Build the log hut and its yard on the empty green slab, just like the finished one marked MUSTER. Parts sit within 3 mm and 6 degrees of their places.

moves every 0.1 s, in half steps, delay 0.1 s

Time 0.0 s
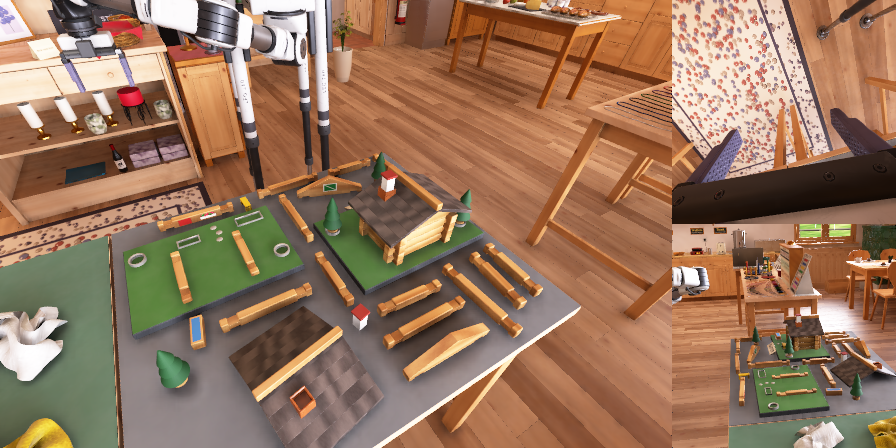C542 R347583478500600500594500534110e434543464

hold
R511500495
R532500487497502499500
R554502479493504499500
R569502472492506497500
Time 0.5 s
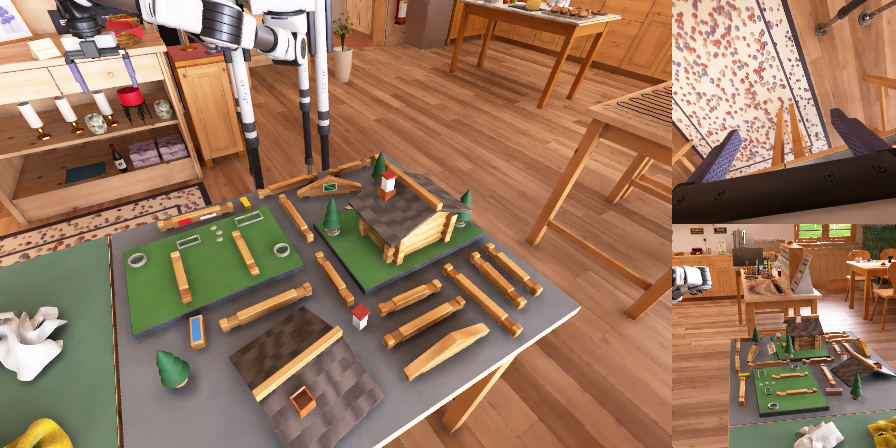C542 R351583476501600498594500533110e437543463

R581500467491508495500
R593500463489508496500
R600502460489508496500
R602502459489508496500
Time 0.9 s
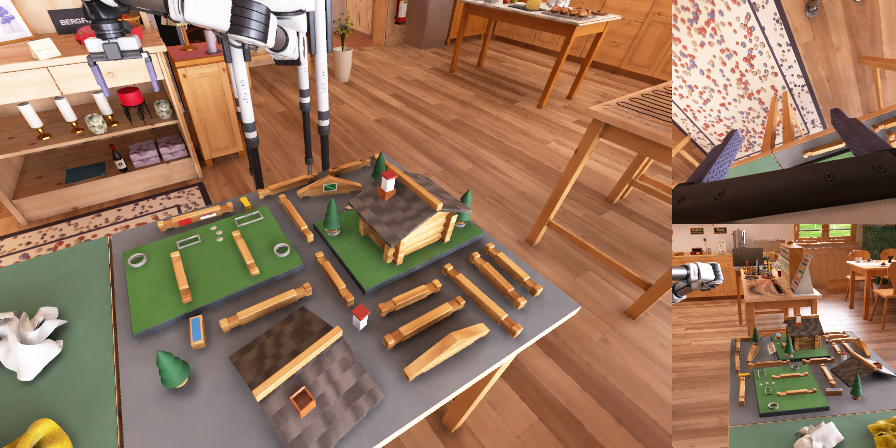C542 R370584469502600490596500528110e453541460

R601502462488508497500
R599502463487508495500
R599502463489506494500
R599502463489506496500
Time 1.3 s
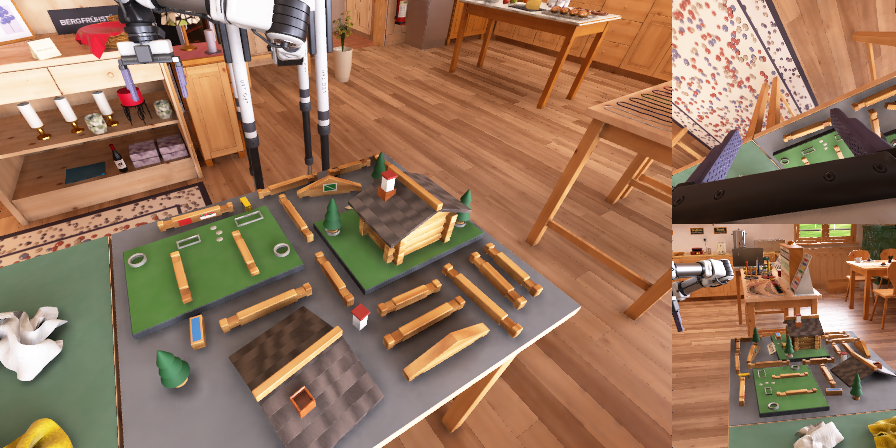C542 R392584461504598481598500522110e475541461

R600504464488508497500
R601504466488508497500
R601504466488508497500e599526533
R602502468488508497500e598530540
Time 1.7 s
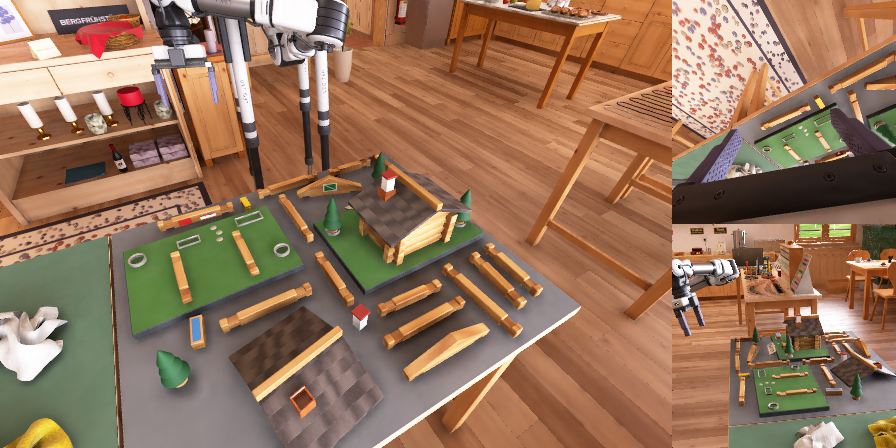C542 R414585453504596472599500516110e497543466

R602504468488508497500e600524553
R603504470488508499500e601502574
R601504471488508499500e595504581
R602504472488508497500
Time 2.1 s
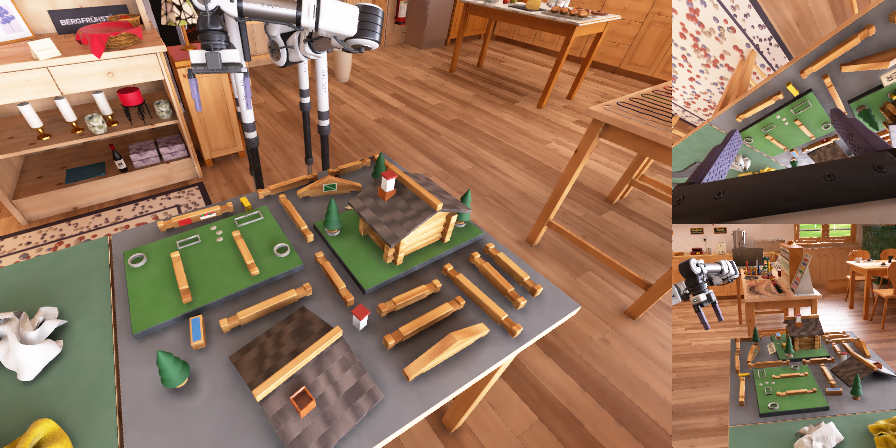C542 R436586446503593463599500510110e519548478

R603506474486508498500
R602506477487508500500
R603506479487508500500
R603506479487508500500
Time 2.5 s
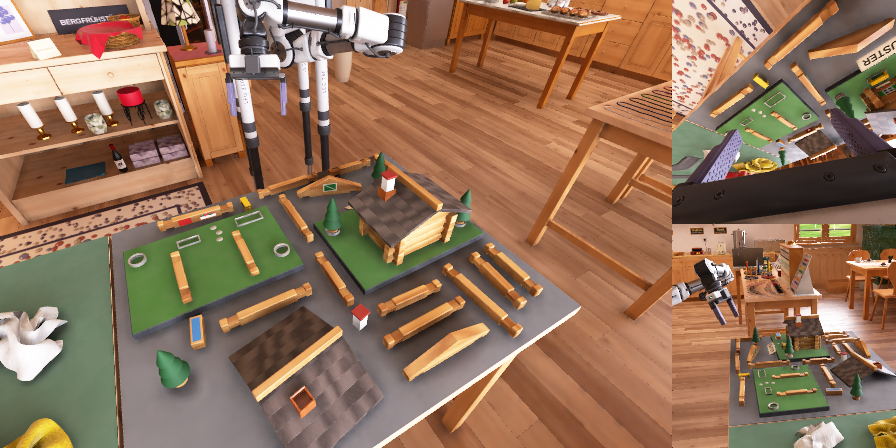C542 R459587441501589454600500503110e538556496

R602508488487508500500
R604508500487508500500e544568605
R601506513487508500500
R600506524487506500500
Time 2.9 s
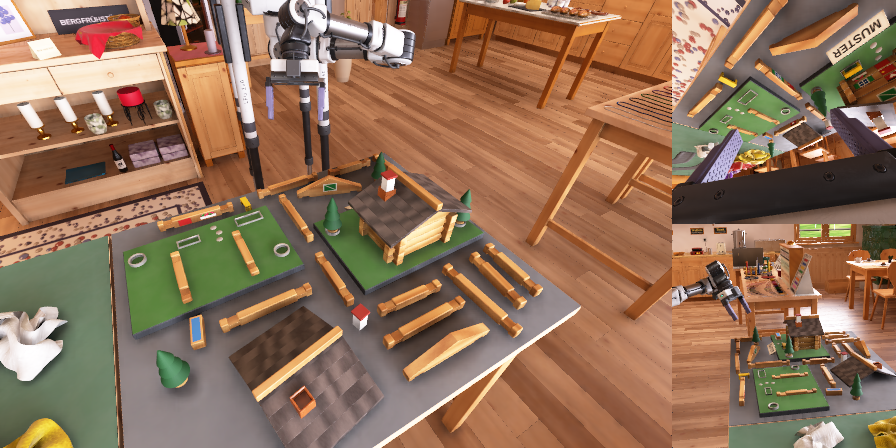C542 R481589440498584445600500497110e550569518

R592506532487506501500
R585506536487506501500e500572610
R569506534491506500500e495566588
R552504527494504501500e492546568
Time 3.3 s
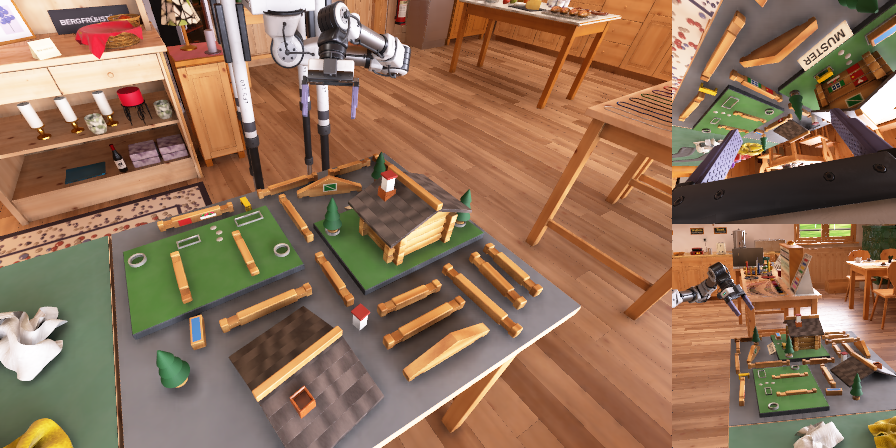C542 R501590447495578438600500492110e553585544

R532502516496502500500e493524543
R514500507e497510517
hold
hold
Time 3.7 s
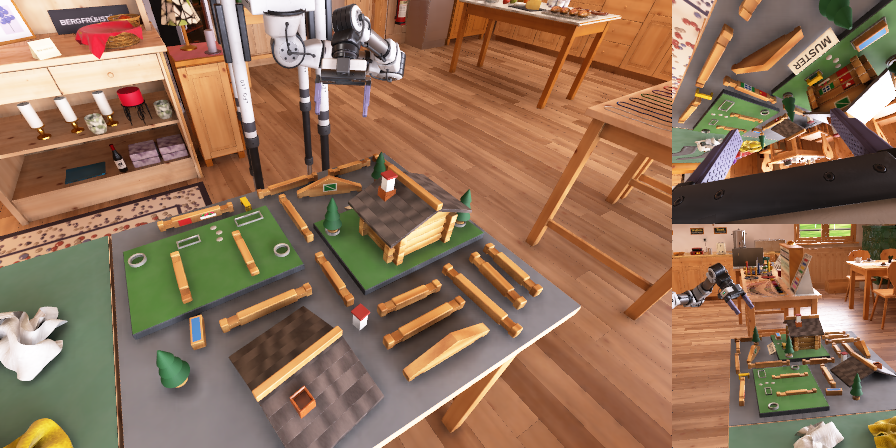C542 R506591450494576436600500490110e552592553

R516512501511496499460
R534524502523492498460
R548536504534490497460
R560544505541488498500
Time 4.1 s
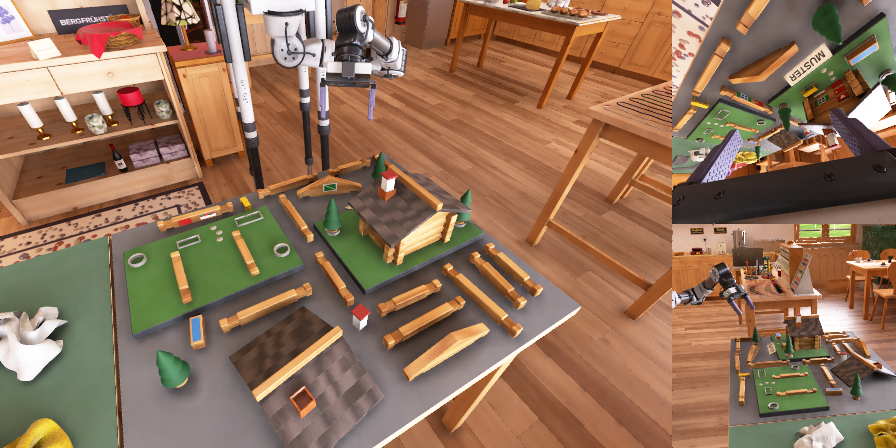C542 R511594451497583445600500494106e552589552

R569552506547486498460
R571558506550484499463
R568558508548484500500
R561554509543486502500
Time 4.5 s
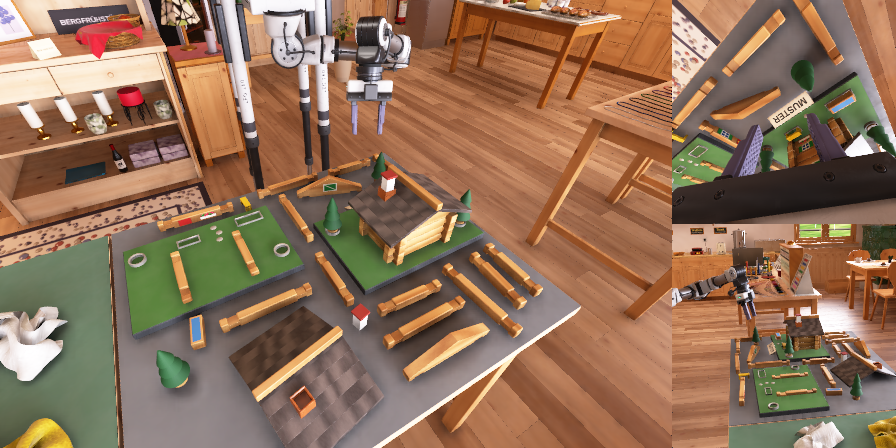C542 R526606452501597477600500505049e553580546

R547542507534490502500
R535532504524492500500
R519516502513496499500
hold
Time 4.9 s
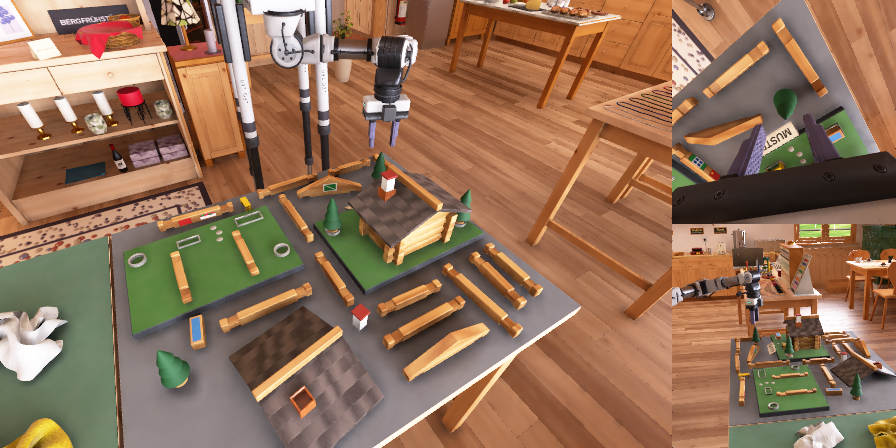C542 R535614453500600500599500512048e554577539

R500500500500500500500
hold
R499504498
R497524499
R498546501499502498500e503490512
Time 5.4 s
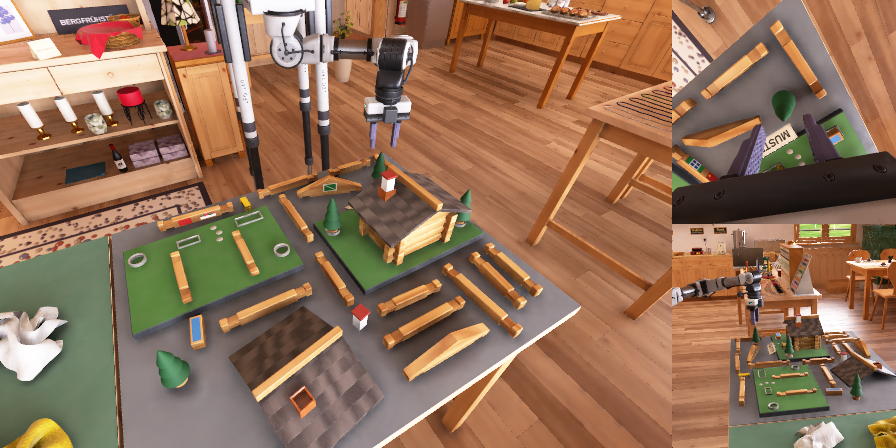C542 R535614453500600500599500512048e554577539

R500554500
R500550500
R498548501
R500544500
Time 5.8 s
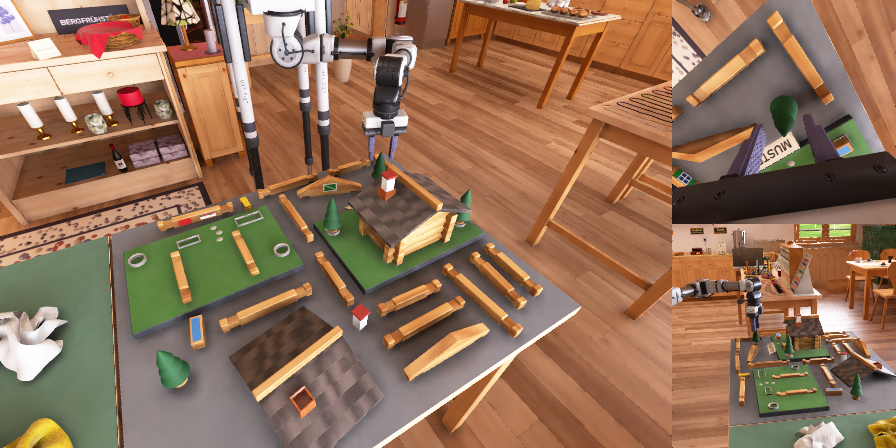C542 R535625453501600500599499511048e554578540

R500536500
R500530500
R500516500
hold
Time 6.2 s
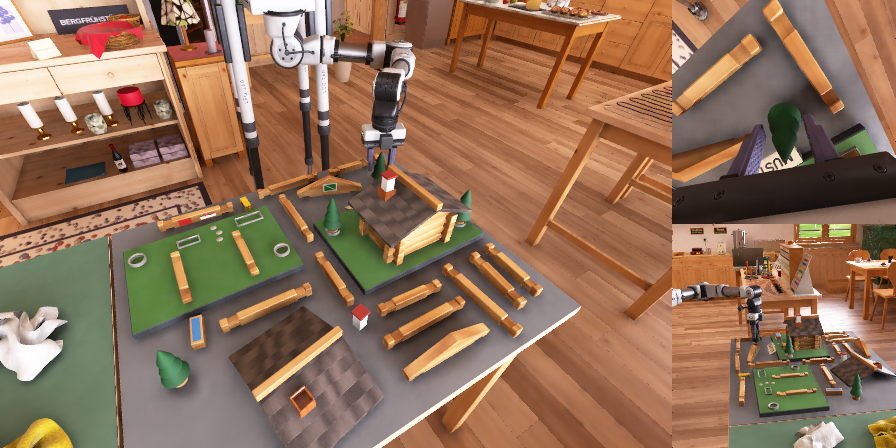C542 R535633453501600500599499511048e553582541

hold
R500500500500500500460
R500500500500500500460
R500500500500500500460
hold
R500500500500500500460
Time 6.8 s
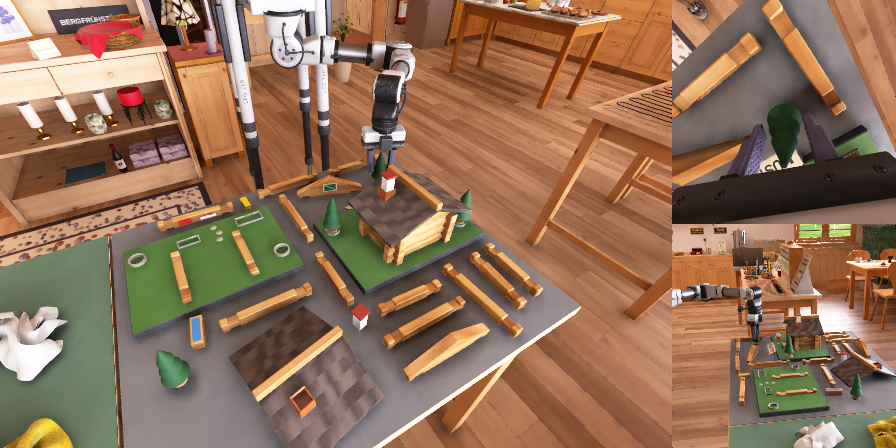C542 R535634453501600500599499511044e553582541

R500500500500500500490
R500500500500500500490
R500500500500500500490
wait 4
R500472500
R497444499
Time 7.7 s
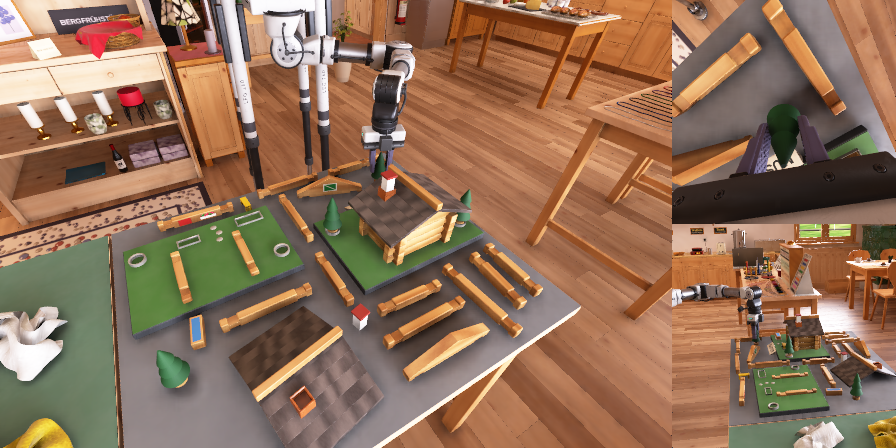C542 R535633453501600500599499511034e553582541

R481440487
R460452475
R437458459e496484440
R422462450
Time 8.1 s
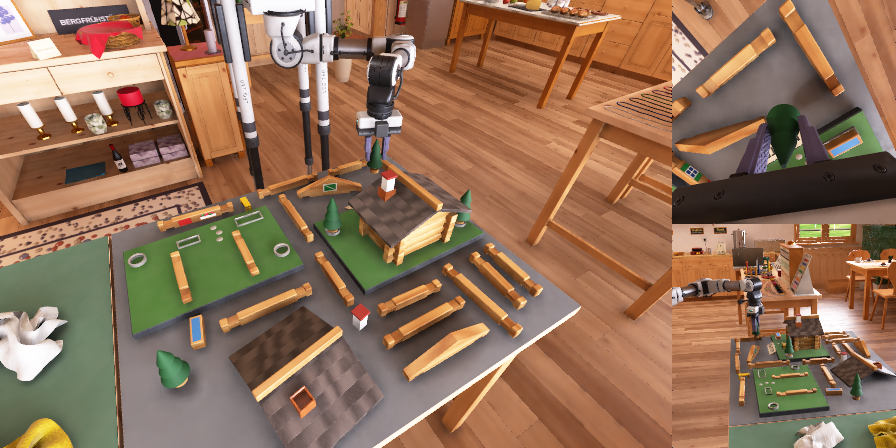C542 R529621449501600500599499511034e553576536

R417462444
R418464441
R419474436
R420486432
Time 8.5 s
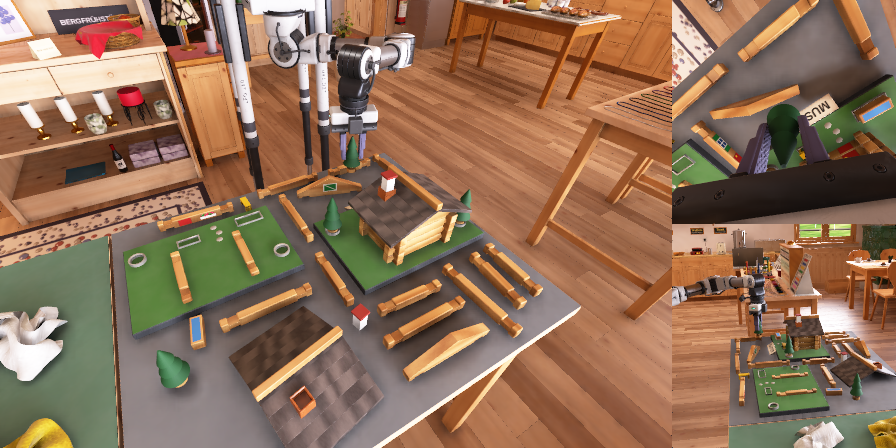C542 R511613437501600500599499511034e550571519

R422498428
R427508424
R432514419
R436518415498498501500
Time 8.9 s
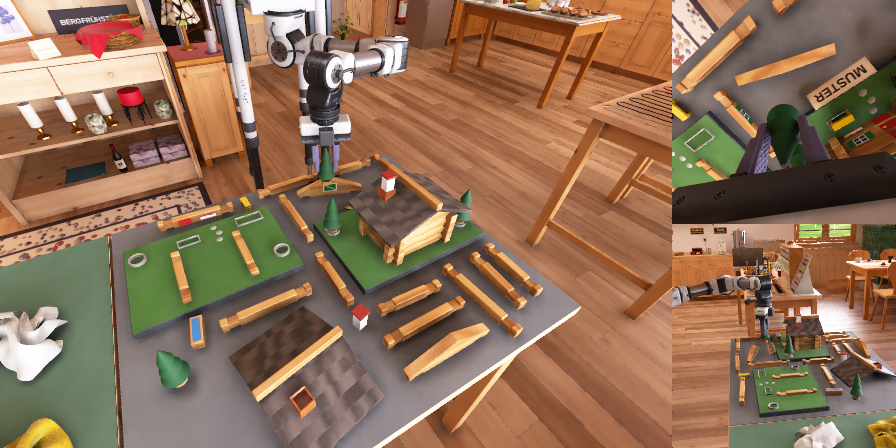C542 R495613420501600501599499511034e542569499

R440520413
R445520411
R450522406
R453522405
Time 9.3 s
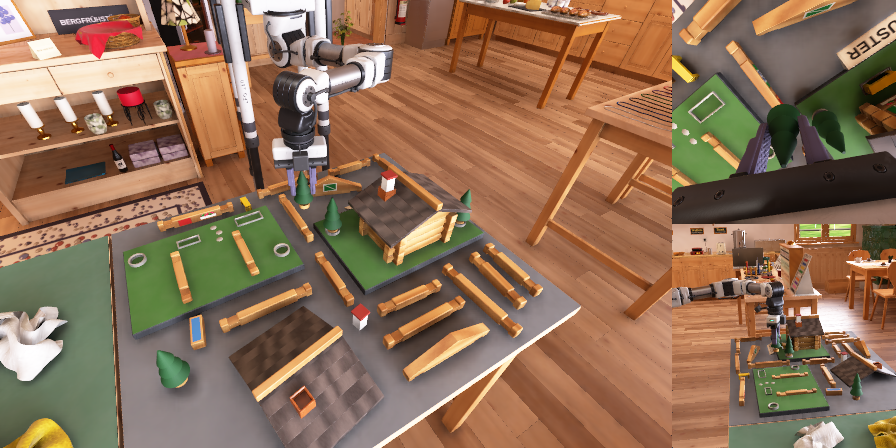C542 R482618401500600501599500512034e528569481

R460522408
R466520417
R473514433
R482510451
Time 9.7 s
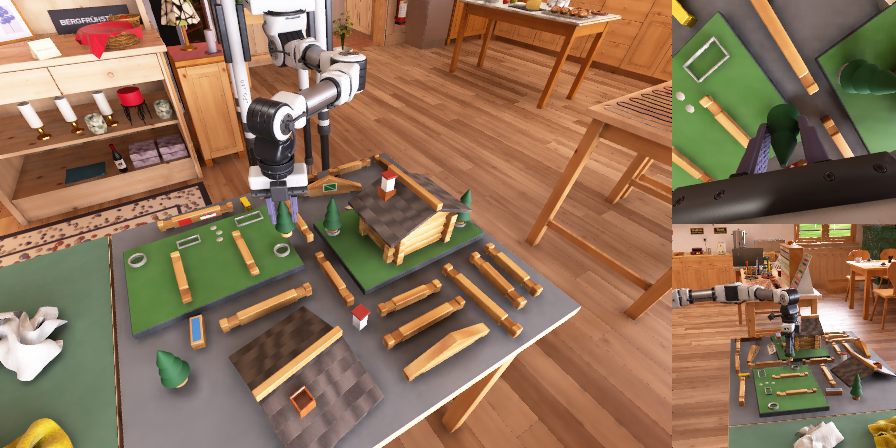C542 R473622383500600501599500512034e510571466

R493506475
R500502491
hold
hold
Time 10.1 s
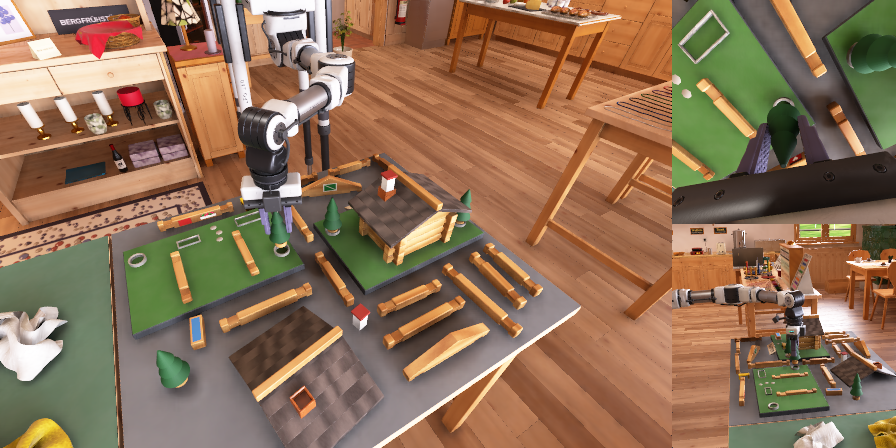C542 R471623378500600500599500512034e502571462

R500510500
R498522501499502503500
R498524501
R500520500
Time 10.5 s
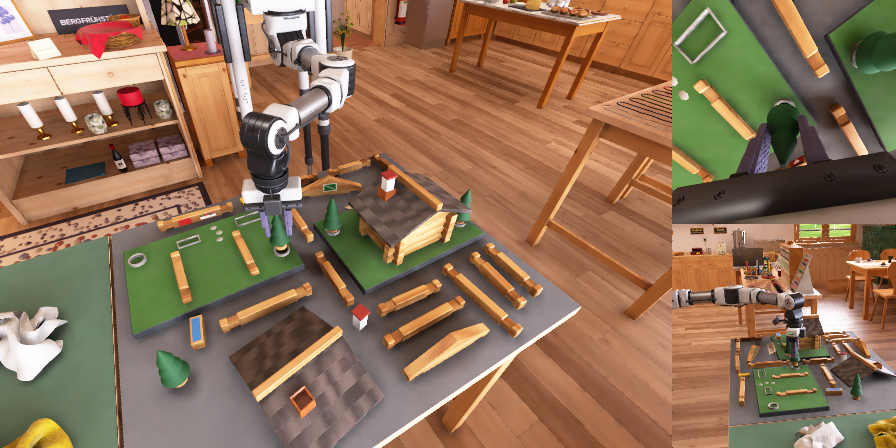C542 R471626378499600500599501511034e503572462

R500516500
R500514500500500500514
R500508500
hold
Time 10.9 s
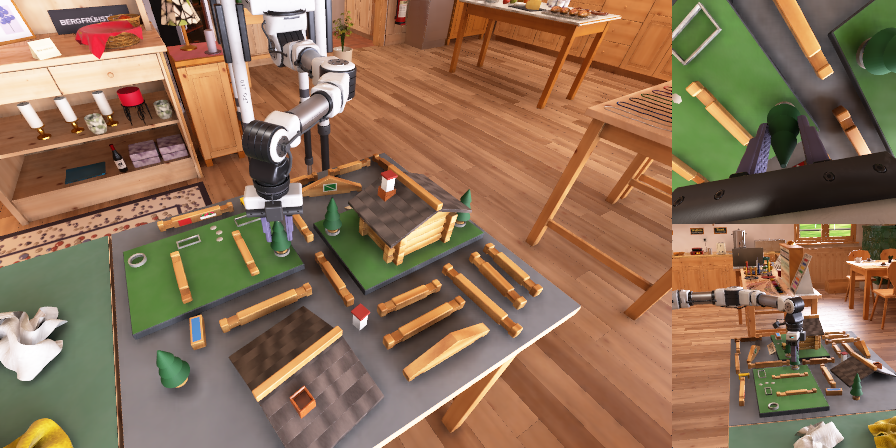C542 R471629378498600500599502511034e503574462

hold
hold
hold
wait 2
R500496500
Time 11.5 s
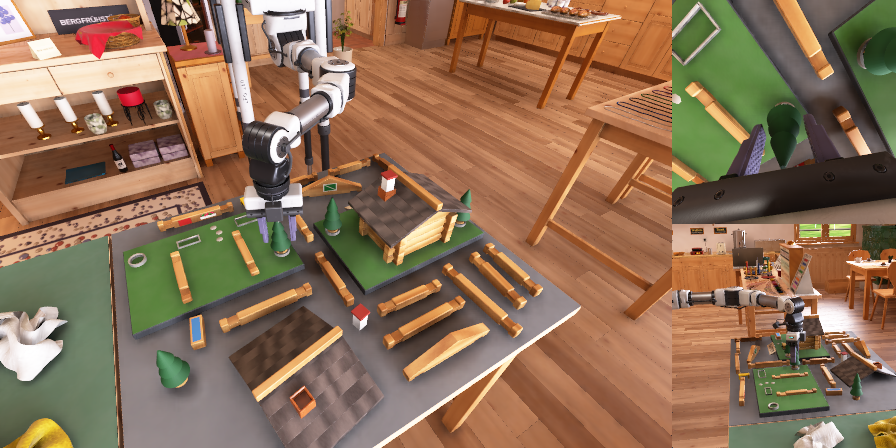C542 R471629378498600500599502511048e503574462

R500482500e499486498
R500466500e499470498
R500452500e500458500
R500450500e499452498
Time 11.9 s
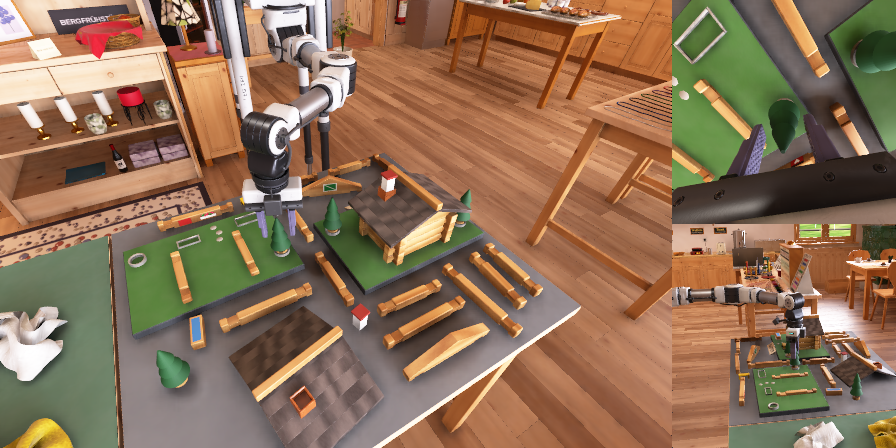C542 R471624378498600500599502511048e503571462

R500450500e499450498
R500458500e500456500
R500470500e499464498
hold
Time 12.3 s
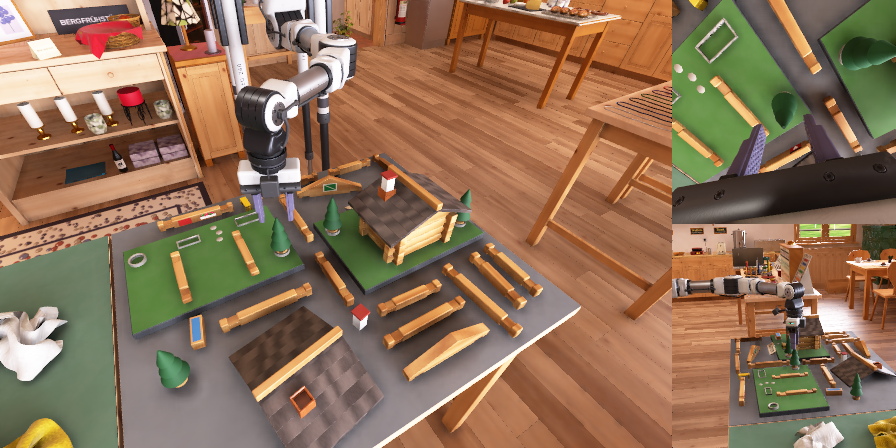C542 R471614378498600500599502511048e503561462

hold
hold
hold
hold
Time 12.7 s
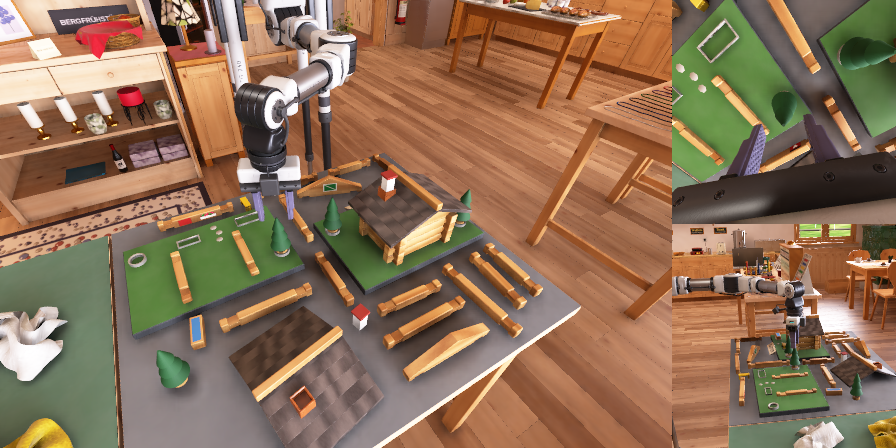C542 R471613378498600500599502511048e503559462

B501500500
B508500500
B520500500
B533500500
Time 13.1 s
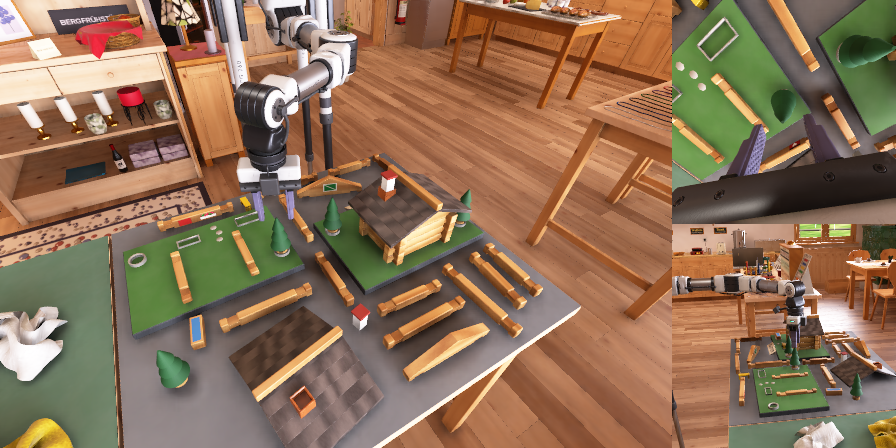C542 R472613376499600500599501511048e504559461

B545500500
B554500500
B560500500
B562500501
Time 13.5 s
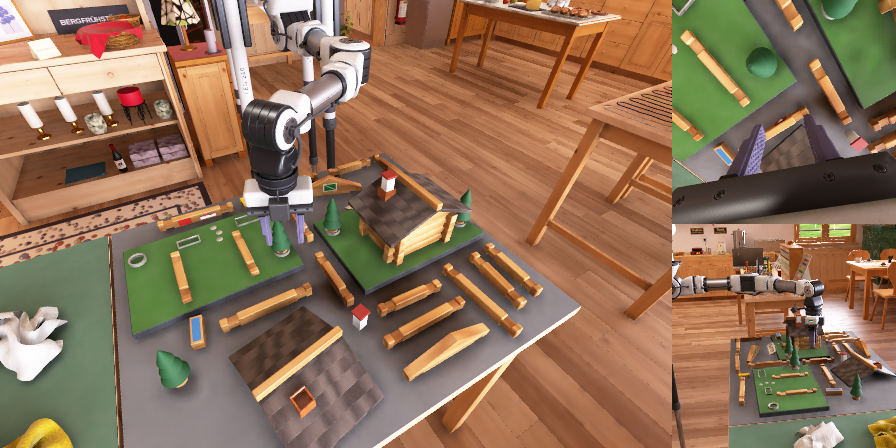C542 R479613357499600500599502511048e510559444

B561500501
B558500500
B551500500
B542500500
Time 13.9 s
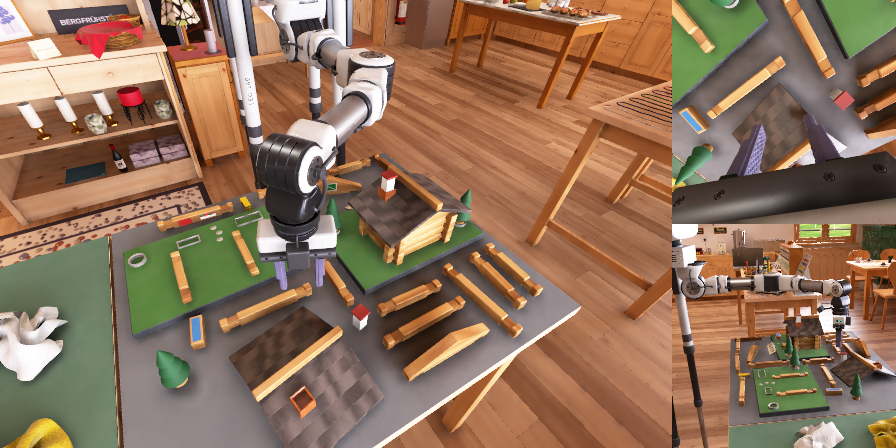C542 R488613332498600500599502511048e519559419

B530500500
B517500500
hold
hold
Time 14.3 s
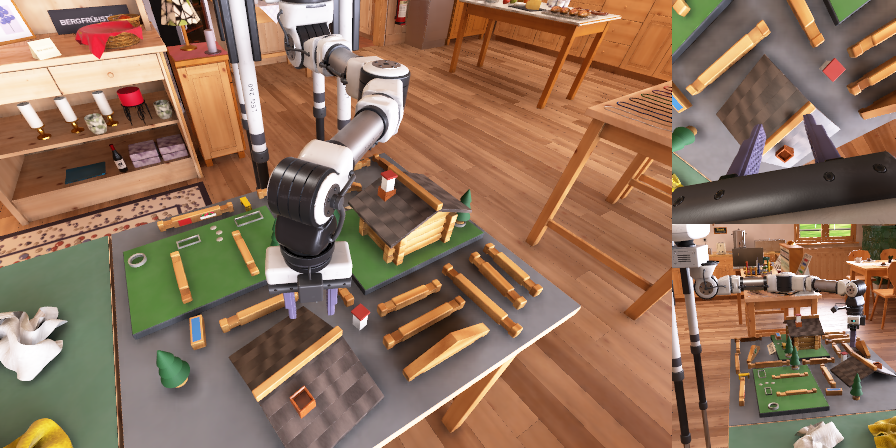C542 R492614321498600500599502511048e524559406

hold
hold
hold
hold
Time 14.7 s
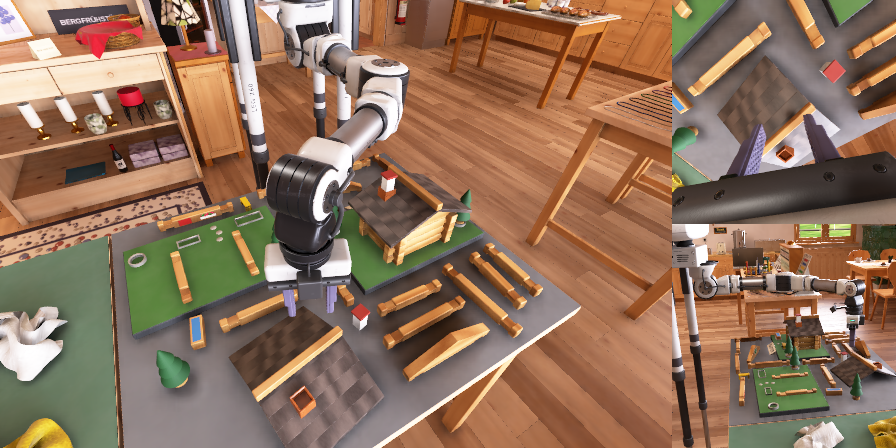C542 R492613322498600500599502511048e524559407

hold
R520502506500498500482
R543506511500494500500
R566508518500490500500
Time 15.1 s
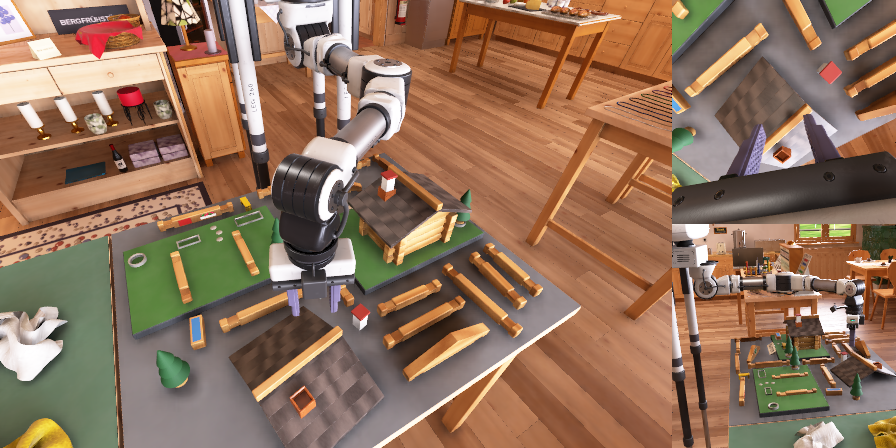C542 R495614323499600500599501512047e525559407

R579508523500488500500
R592512528500486500500
R600514531500484500500
R607514530500484500500
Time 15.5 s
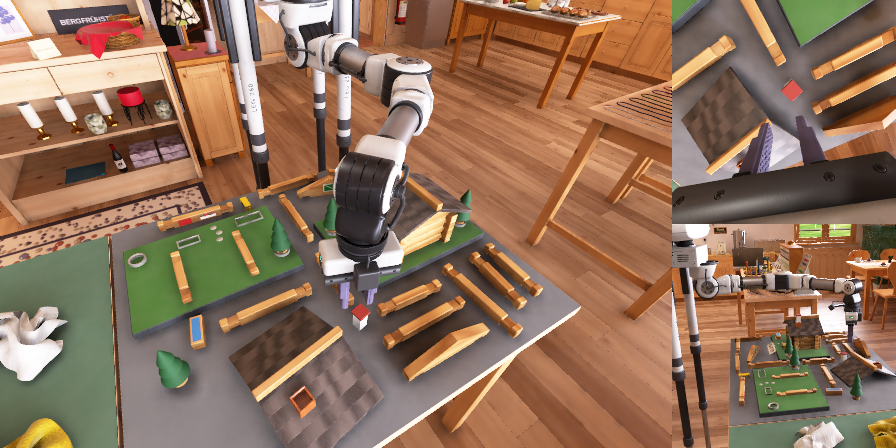C542 R513616328499600499598501522030e536560414

R607516530502484499500
R605518531502486499500
R605520531499486498500
R605520531499484498500
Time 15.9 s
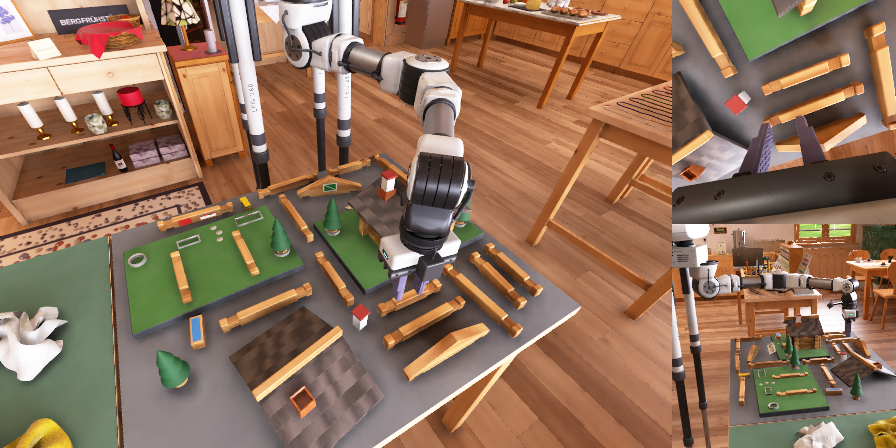C542 R536619334499600500594501533030e547561423

R605522531502484499500
R604524529502484499500
R601526528499486498500
R592536528499486498500
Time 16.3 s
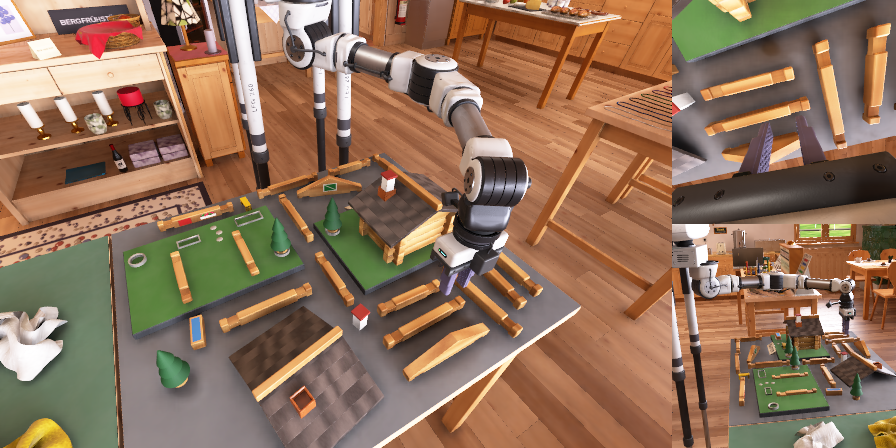C542 R559625341500600500590500544030e554563430

R579544523500488500500
R560540516500492500500
R543530513501494497500
R523516507
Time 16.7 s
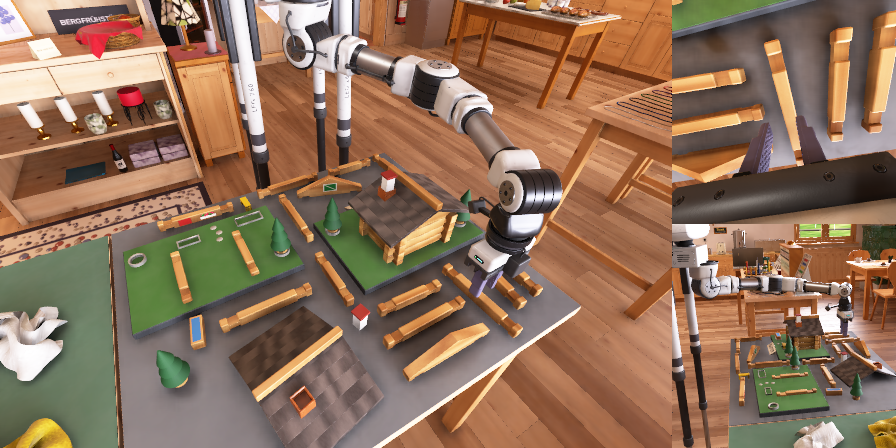C542 R574633346500600500586500551030e556567434

R508504503500498500500
R500500500
hold
hold
hold
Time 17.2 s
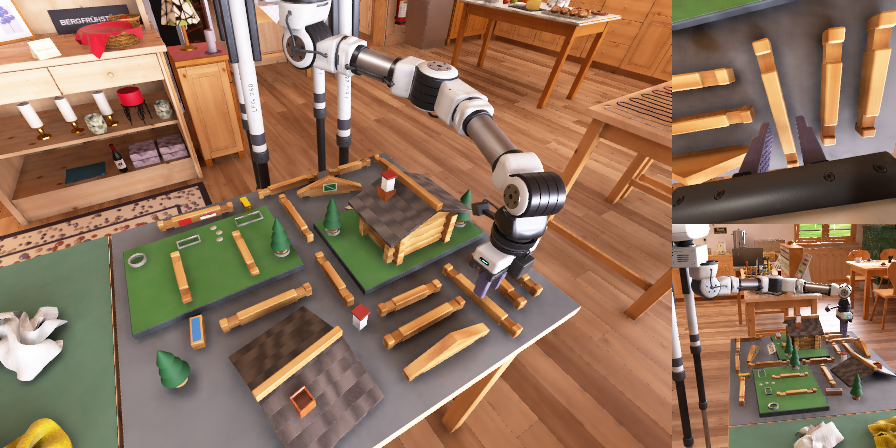C542 R576634346500600500585500552030e556568434

R494504501
R490510502
R493524503
R498534501
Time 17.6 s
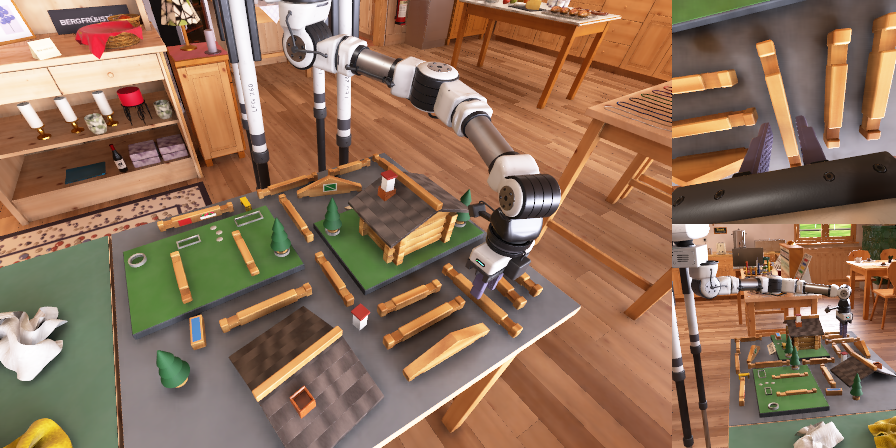C542 R575636347500600500585500552030e557568435

R500534500
R500528500
R500516500
hold
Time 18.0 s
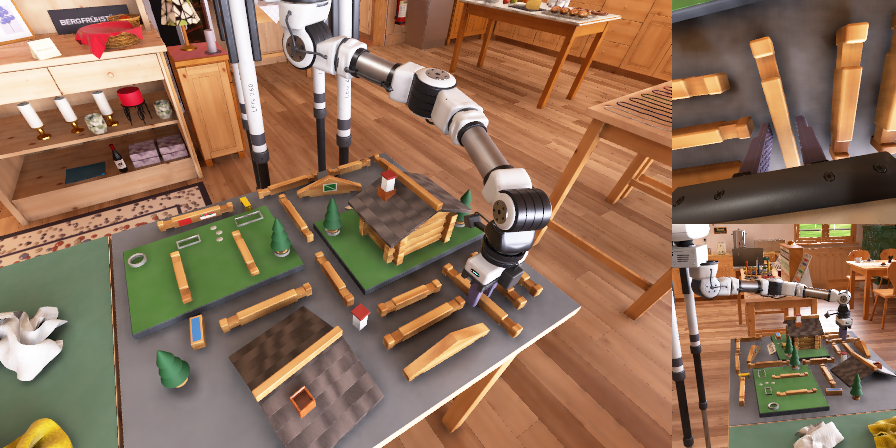C542 R575643347500600500585500552030e556572434

hold
R500500500500502500470
R500500500
hold
hold
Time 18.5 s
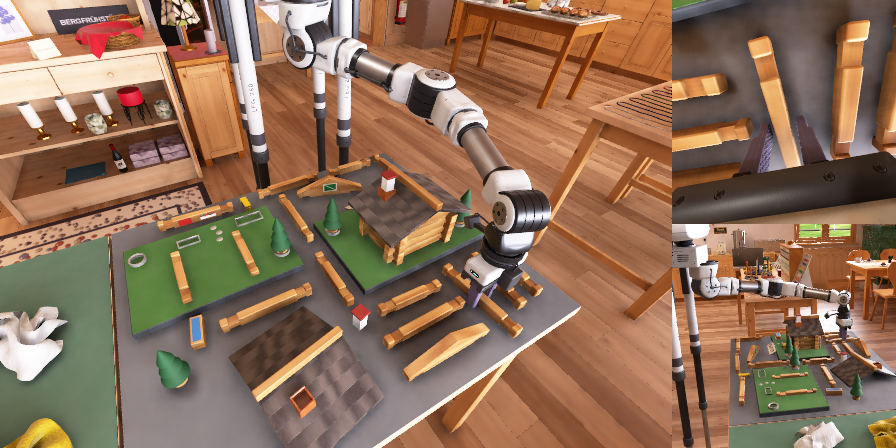C542 R575643347500600500586500551030e556572434

hold
hold
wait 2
R500470500
R496442497500498500500e506478504
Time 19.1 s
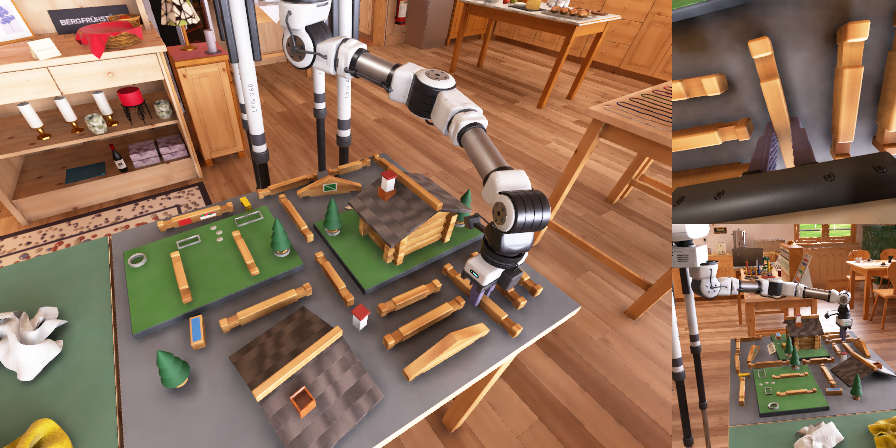C542 R575643347500600500586500551017e556572434

R478438490500492500500
R455450484500486500500
R430454473500478500500
R412454468501472502500
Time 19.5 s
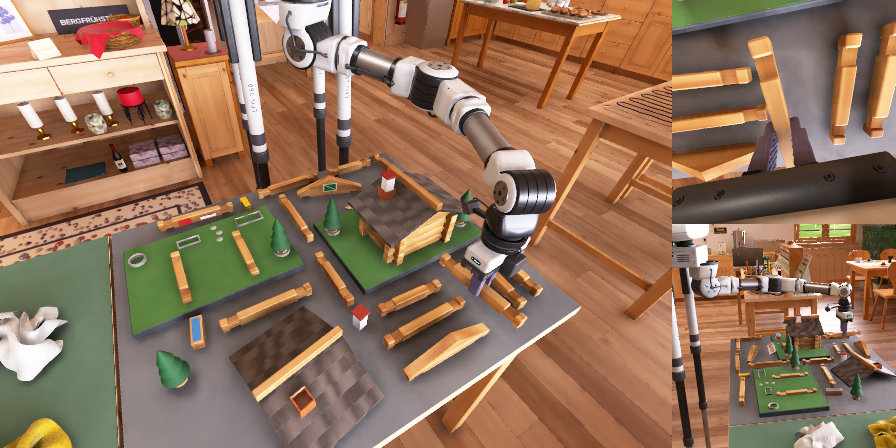C542 R568630344500600500582500558017e556566433

R401460467501468502500
R397468468500468500500
R395478469498468501500
R392484471499466503500
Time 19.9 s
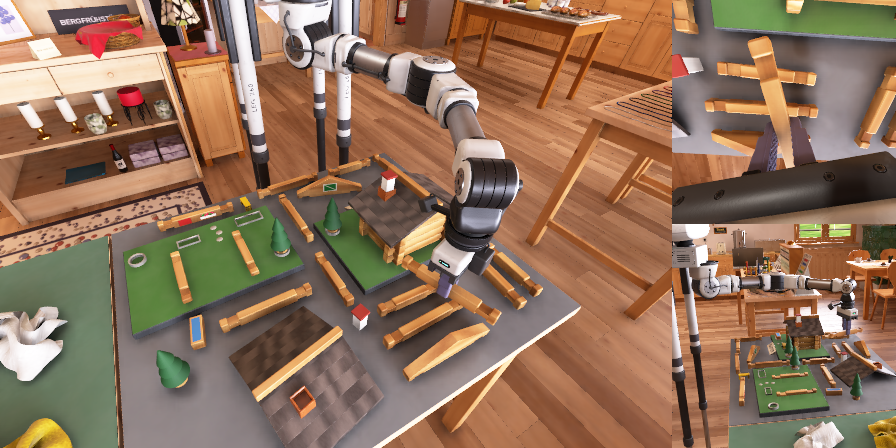C542 R549622338500600500568500573017e552563428

R390490476501464502500
R390492481500464500500
R390492487500464500500
R389494494501464502500e467504471
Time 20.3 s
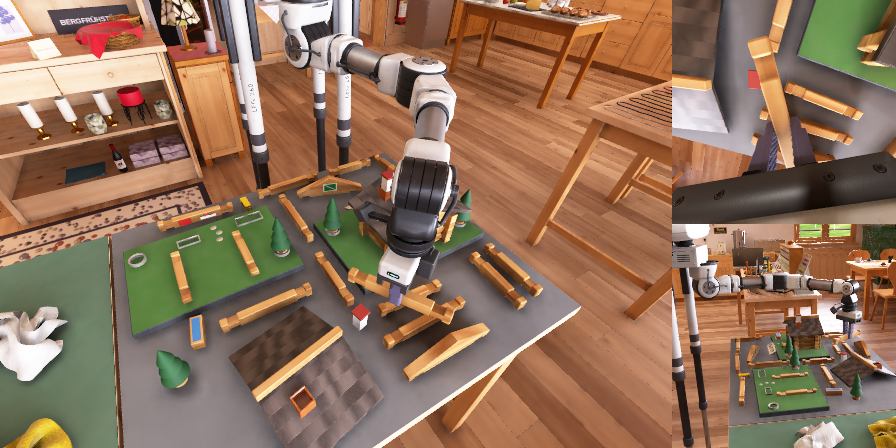C542 R526620332500600500546500589017e545562420

R388496501501464502500e467508476
R389500508500462500500
R389504517498462501500
R390516525500464500500
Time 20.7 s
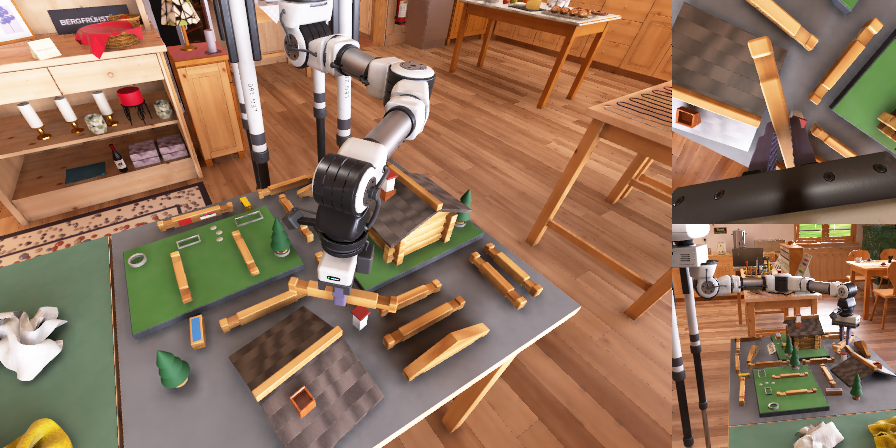C542 R502618332500600500520500598017e537562415

R394518527501464502500
R396520533501464502500
R398522541501466502500
R399522545500466500500
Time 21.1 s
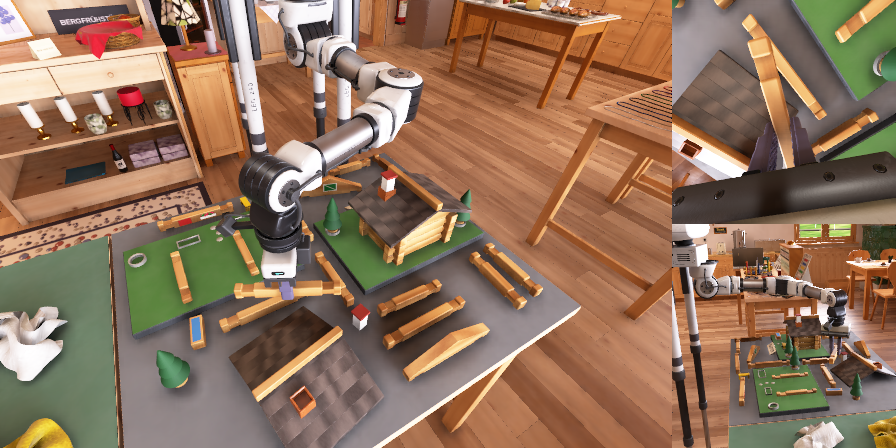C542 R478622338500600500493500600017e531565411

R400522546500466500500
R402522550501466502500
R410522548501468502500
R419520544500472500500
